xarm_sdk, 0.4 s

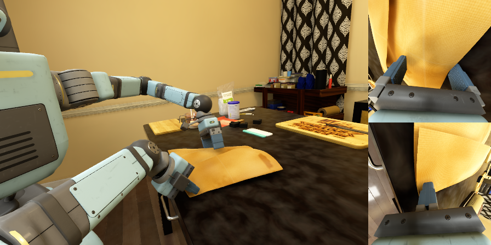R 431 295 16, 37 57 -73, 40 62 68, 0. L 413 531 36, 31 -32 -90, -62 65 -45, 94. Camera 645 -96 310, -47 85 -24, 88 46 -10
right.set_servo_cartesian([431.4, 295.5, 16.0, 137.2, 0.0, 147.2])
right.set_gripper_position(0)
left.set_servo_cartesian([412.5, 531.0, 36.4, -153.6, 0.2, -136.4])
left.set_gripper_position(850)

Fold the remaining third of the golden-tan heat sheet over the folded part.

right.set_servo_cartesian([433.4, 295.9, 7.2, 138.0, 0.1, 147.2])
left.set_servo_cartesian([401.6, 519.1, 36.6, -151.3, 0.2, -136.3])
left.set_gripper_position(849)
